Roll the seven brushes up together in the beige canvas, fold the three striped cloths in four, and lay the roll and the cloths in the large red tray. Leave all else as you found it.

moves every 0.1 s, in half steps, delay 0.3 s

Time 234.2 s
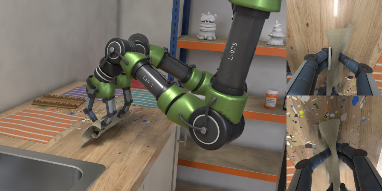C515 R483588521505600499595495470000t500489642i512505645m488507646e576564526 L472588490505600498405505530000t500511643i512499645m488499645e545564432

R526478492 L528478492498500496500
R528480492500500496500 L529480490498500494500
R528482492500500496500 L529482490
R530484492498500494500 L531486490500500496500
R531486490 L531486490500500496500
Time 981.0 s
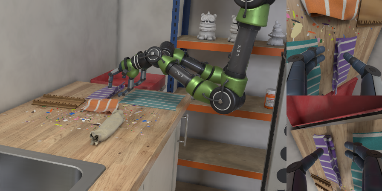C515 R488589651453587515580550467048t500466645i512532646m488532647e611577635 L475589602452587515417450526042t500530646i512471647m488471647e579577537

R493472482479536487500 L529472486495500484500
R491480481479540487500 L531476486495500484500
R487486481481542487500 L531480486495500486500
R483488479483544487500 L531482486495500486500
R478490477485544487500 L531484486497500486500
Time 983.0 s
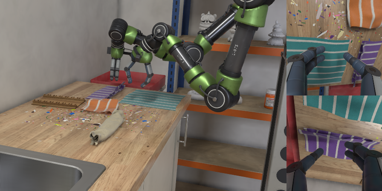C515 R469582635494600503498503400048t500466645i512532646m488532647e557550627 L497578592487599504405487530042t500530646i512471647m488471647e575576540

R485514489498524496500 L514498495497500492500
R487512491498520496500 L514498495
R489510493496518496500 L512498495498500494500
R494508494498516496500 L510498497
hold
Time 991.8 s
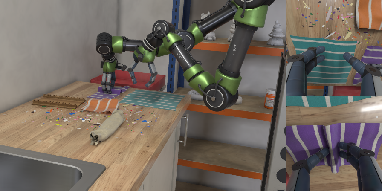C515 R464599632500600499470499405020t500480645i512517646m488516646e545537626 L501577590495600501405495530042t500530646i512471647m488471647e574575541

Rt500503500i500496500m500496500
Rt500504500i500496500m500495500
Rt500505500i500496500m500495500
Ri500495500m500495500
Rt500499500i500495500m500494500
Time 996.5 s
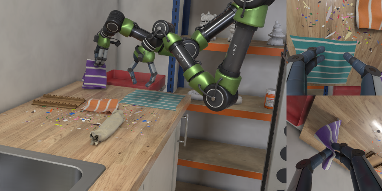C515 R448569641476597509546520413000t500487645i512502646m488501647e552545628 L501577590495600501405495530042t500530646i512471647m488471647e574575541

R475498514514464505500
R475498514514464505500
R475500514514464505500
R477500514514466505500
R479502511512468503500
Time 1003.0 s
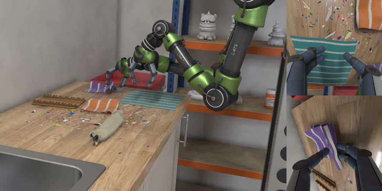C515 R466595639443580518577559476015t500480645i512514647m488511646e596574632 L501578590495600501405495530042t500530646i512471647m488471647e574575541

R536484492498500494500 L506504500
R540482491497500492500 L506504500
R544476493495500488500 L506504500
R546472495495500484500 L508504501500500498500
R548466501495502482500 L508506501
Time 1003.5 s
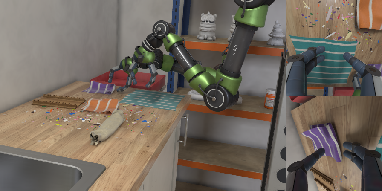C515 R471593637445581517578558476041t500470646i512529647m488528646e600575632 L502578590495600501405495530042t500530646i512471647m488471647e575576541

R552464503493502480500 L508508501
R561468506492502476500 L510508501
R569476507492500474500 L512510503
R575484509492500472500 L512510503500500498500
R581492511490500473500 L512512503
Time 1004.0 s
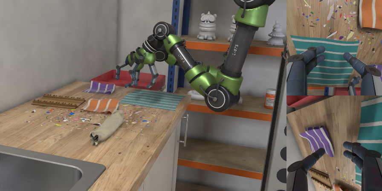C515 R481587636453587515583549473042t500470646i512529647m488529646e603575632 L503579590496600501405496530042t500530646i512471647m488471647e576576540

R581496515490502473500 L512514503
R581498515490502473500 L512516503500500498500
R577498513492500472500 L512516503
R573498511492500474500 L512516503500500496500
R569498509492500474500 L512516503
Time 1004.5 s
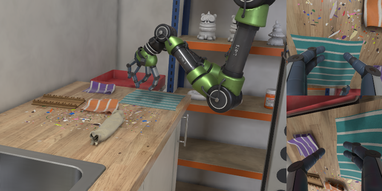C515 R496585639470595509590531470042t500470646i512529647m488529646e606576633 L505582591497600501405497530042t500530646i512471647m488471647e577576539

R565500506492500476500 L510516503
R558504502495500480500 L508516501498500498500
R552512501497500484500 L508516501
R544518499497500488500 L508516501
R538522497497500490500 L506516502
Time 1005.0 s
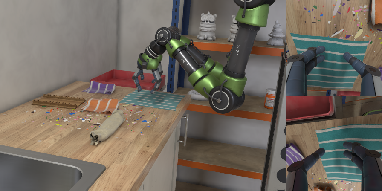C515 R510585641486599504594514469042t500470646i512529647m488529646e609576634 L507585592499600501405499530042t500530646i512471647m488471647e579576538

R532520496497500492500 L506514502
R528520496497500492500 L504514500
R524516496 L504512500
R518514499500500494500 L504508500
R512508499 L502504500
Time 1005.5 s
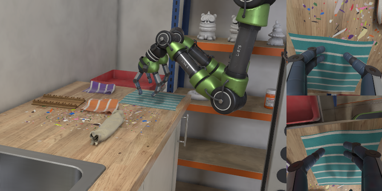C515 R521588641497600501595504469042t500470646i512529647m488529646e613577635 L508589592499600500405500530042t500530646i512471647m488471647e581577537

R508504499500500498500
hold
hold
hold
R504506500 L504506498500500498500
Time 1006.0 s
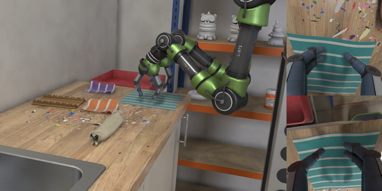C515 R524591640500600500595500469042t500470646i512529647m488529646e616577635 L508591592500600500405500530042t500530646i512471647m488471647e581577536

R504512500 L506512498
R506520500500498498500 L508520495
R504524500 L508524495500500498500
R504526500500496498500 L508528495
R504526500 L504526498
R502524500 L502522500
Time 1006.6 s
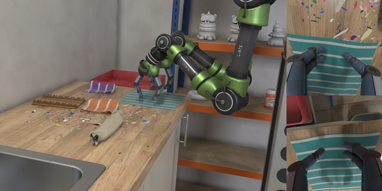C515 R524593640500600500595500469042t500470646i512529647m488529646e617577635 L509593592500600500405500530042t500530646i512471647m488471647e582577536

R502520500498500500500 L502518500
R502514500 L502514500
R502508500 L502510500
hold
hold
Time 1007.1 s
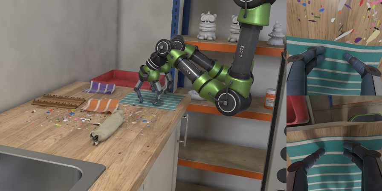C515 R525598641501600500596499470042t500470646i512529647m488529646e619577635 L509598592501600499405501530042t500530646i512471647m488471647e584577534

hold
Rt500505500i500495500m500495500 Lt500495500i500505500m500506500
hold
Rt500505500 Lt500495500i500505500
Rt500505500i500495500m500495500 Lt500495500i500505500m500506500
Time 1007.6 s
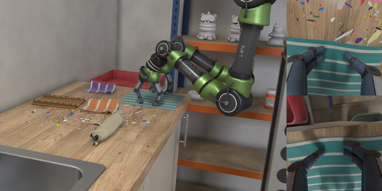C515 R525599641501600499595499470042t500470645i512529647m488529646e620577635 L509599592501600500405501530042t500530645i512471647m488471647e584577534

Rt500505500i500495500m500495500 Lt500495500i500505500m500506500
Ri500495500 Li500505500m500506500
Rt500504500i500495500m500495500 Lt500496500i500505500m500506500
Rt500504500i500495500m500495500 Lt500496500i500505500m500506500
Rt500504500i500495500 Lt500496500i500505500m500505500
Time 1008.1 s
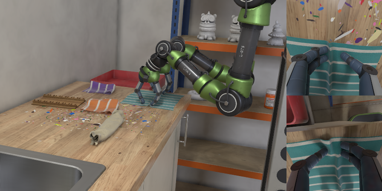C515 R525599641501600499595499470027t500477645i512521646m488521646e620577635 L509599592501600500405501530026t500522645i512479646m488480647e584577534

Rt500504500i500495500m500495500 Lt500496500i500505500m500505500
Rt500504500i500496500m500495500 Lt500496500i500504500m500505500
Rt500504500i500496500 Lt500496500i500504500m500505500
Rt500504500i500496500m500495500 Lt500496500i500504500m500505500
Rt500504500i500496500m500495500 Lt500496500i500504500m500505500
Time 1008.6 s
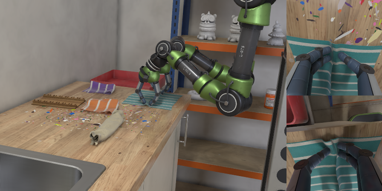C515 R525599641501600499595499470015t500483645i512515646m488515646e620577635 L509599592501600500405501530013t500517645i512486646m488487647e584577534

Ri500496500m500495500 Lt500496500i500504500m500505500
Rt500504500i500496500m500495500 Lt500496500i500504500m500505500
Ri500496500m500495500 Lt500496500i500504500m500505500
Rt500504500i500496500m500495500 Lt500496500i500505500m500505500
Rt500504500i500496500m500495500 Lt500498500i500505500
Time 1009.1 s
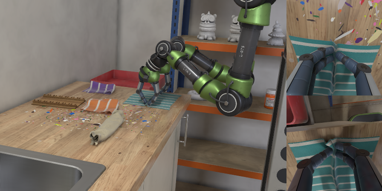C515 R525599641501600499595499470003t500488645i512509646m488508647e620577635 L509599592501600500405501530001t500511645i512491646m488494647e584577534

Rt500504500i500496500m500494499 Lt500500499i500506500
Rt500501500i500495500m500498499 Lt500500499i500506499m500502499
Ri500494500 Lt500496498i500503498m500504498
Rt500505498i500497498m500495498 Lt500491497i500504497m500506497
Rt500508497i500496497m500493497
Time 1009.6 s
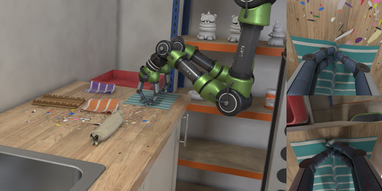C515 R525599641501600499595499470000t500490646i512506647m488505648e620577635 L510598592501600500405501530000t500512646i512495647m488497648e584577534

Li500504498
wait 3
L502502498
R502500500 L502500498
R502498500 L502498498
R502494500 L502494498
R502490500 L502490498
R502486498 L502486498
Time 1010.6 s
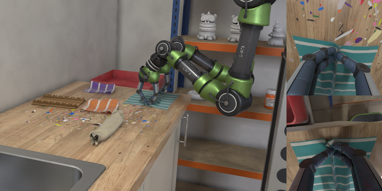C515 R525599641501600499595499470000t500491646i512505647m488505647e620577635 L509599592501600500405501530000t500510645i512495646m488497647e584577534

R502484498502500502500 L502484500
R502480500 L502480500500500502500
R500478500 L500478500
R500476500500500502500 L500476500500500504500
R498474500500500504500 L498474500
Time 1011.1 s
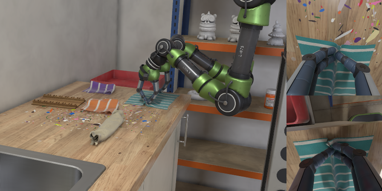C515 R525597640501600499595499470000t500491646i512505647m488505647e619577635 L509597592501600500405501530000t500510645i512495646m488497647e584577534

R498474500 L498474500502500504500
R496474500 L498474502
R498476500502500502500 L498476500
R498484498 L500484500
hold
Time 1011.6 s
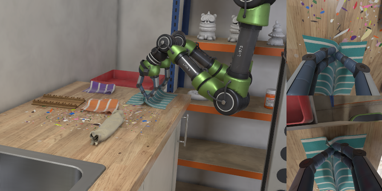C515 R524592641499600500595501470000t500491646i512505647m488505647e618577635 L509592592499600500405499530000t500510645i512495646m488497647e583577535

L502496500
R502498500
hold
hold
R502496500 L502496500
R502486500e500486500 L502486500e500486500
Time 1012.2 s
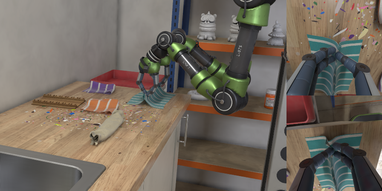C515 R523589641498600501595502470000t500491646i512505647m488505647e616577635 L509589592499600501405498530000t500510645i512495646m488497647e581577536

R502470500e500470500 L502470500e500470500
R502452498e498454500 L502452498e500454500
R502438498e494448500 L502438498e496446504
R502434498e494446500 L502434498e496444504
R502436500e494444500 L502436500e496444504
R502440500e498444500 L502442500e498444502
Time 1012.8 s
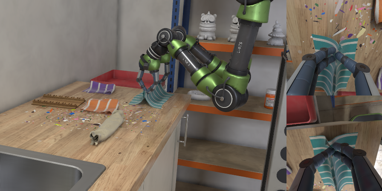C515 R523585641498600501595502470000t500491646i512505647m488505647e616573635 L508585592499600501405498530000t500510645i512495646m488497647e581573536

R502442500e498444500 L502442500e498444502
R502444500e500444500 L502444500e500444500
R502444500e500444500 L502442500e500444500
R502442500e500444500 L502442498e500444500
R502444498e500444500 L502444498e500444500
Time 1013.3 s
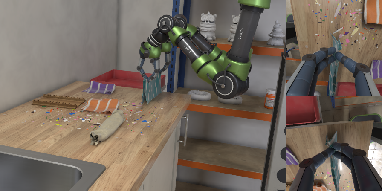C515 R523572641498600501595502470000t500491646i512505647m488505647e615562635 L508572592499600501405498530000t500510645i512495646m488497647e581562537

R502452498e506444500 L502454498e504446496
R502468498e508456499 L502468500e506456496
L502484500
hold
R502498500
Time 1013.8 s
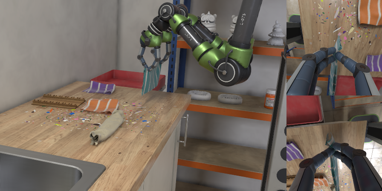C515 R523561641498600501595502470000t500491646i512505647m488505647e615550635 L508561592499600501405498530000t500510645i512495646m488497647e581550537

hold
hold
hold
hold
R498498500500500502500 L498498500500500502500
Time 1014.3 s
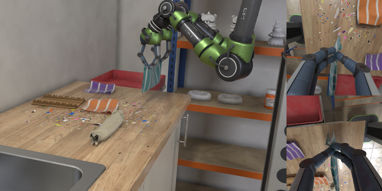C515 R523559641498600501595502470000t500491646i512505647m488505647e616547635 L508559592499600501405499530000t500510645i512495646m488497647e581547536

R492500503 L492500503
R484500505500500504500 L484502505500500504500
R478500507500500504500 L478502505500500504500
R472502508500500506500 L472502508502500506500
R467504510502500506500 L466502508502500506500
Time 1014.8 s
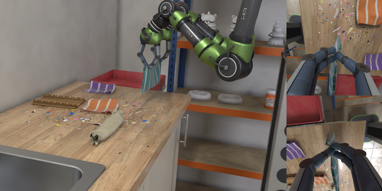C515 R523559641498600501595502470000t500491646i512505647m488505647e616547635 L508559592498600501405498530000t500510645i512495646m488497647e581547536

R461506513503500508500 L461506511503500508500
R457506513503500508500 L457508513503500508500
R451508515503500510500 L451508515503500510500
R445510516503500510500 L447510518503500510500
R443512518505500512500 L443512518503500512500
